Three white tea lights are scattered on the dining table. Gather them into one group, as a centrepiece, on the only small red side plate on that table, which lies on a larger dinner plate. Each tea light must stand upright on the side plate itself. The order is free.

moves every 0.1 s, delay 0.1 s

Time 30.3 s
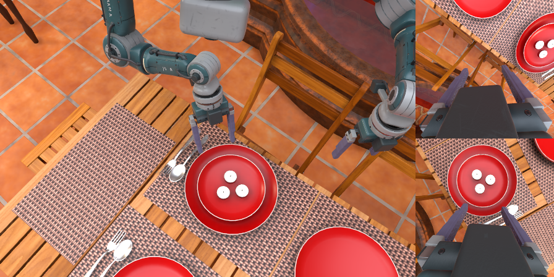C565 R505697336513593465406500466080e449653382 L586676321500600500400500491080e596616376

done
